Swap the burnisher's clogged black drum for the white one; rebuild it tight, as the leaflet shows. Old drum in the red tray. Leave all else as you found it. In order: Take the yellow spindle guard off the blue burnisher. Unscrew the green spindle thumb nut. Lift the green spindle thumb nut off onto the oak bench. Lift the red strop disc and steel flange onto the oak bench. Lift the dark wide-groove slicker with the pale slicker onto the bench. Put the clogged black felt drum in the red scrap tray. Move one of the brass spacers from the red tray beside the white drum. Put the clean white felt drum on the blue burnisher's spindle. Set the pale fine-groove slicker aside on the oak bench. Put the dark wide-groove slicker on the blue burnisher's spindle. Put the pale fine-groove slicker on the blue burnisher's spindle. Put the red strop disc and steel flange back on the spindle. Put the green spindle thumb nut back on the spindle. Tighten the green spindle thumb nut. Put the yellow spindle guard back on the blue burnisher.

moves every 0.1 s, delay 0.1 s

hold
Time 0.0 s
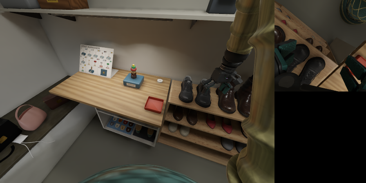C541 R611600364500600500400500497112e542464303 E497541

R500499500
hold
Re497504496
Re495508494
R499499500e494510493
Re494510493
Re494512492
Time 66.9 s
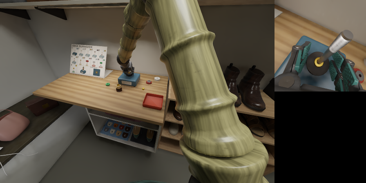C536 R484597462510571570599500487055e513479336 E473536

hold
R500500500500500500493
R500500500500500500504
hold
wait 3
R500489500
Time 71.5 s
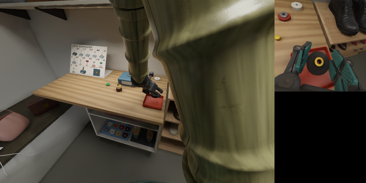C536 R532601391549571550571500429054e500462293 E473536

hold
R496511498e503503512
R492523496e499508521
R494530498e499511528
R497528499e499512528
R500521499500500500500e495510520
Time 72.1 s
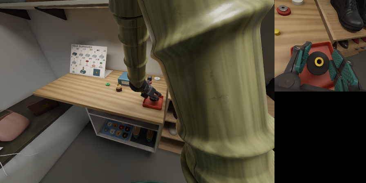C536 R530609390550571550571500429054e500464300 E473536

R500513500500500500514
R499505500
hold
hold
R500499499
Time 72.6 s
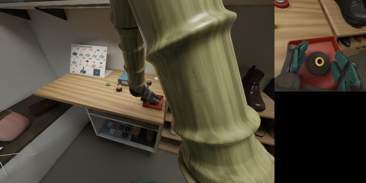C536 R530615390550571550571500429068e498468306 E473536

R500494499
R500489500
R500487500
R500489500
R500494500
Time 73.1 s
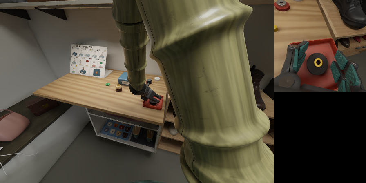C536 R530612390550571550571500429068e501465303 E473536

R500497500
hold
R500500500500500500476
R500500500
hold
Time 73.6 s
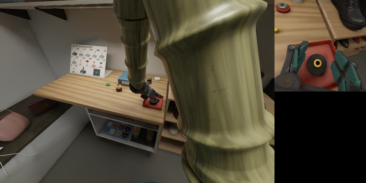C536 R530610390550571550571500429068e502464302 E473536

hold
hold
hold
R500500500500500500488
R499501499500500500481
hold
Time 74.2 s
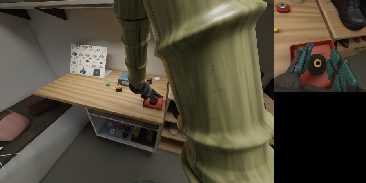C536 R530610390550571550571500429041e502464302 E473536

hold
hold
R500500500500500500489
hold
hold
